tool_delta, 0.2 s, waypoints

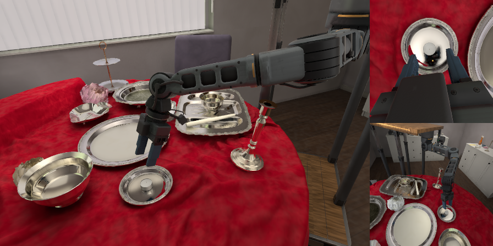R -141 417 518, -34 92 -21, -62 -6 78, 56. Camera 535, -3 51 86, 100 5 0

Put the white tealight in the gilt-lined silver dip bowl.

R497497526501502506500
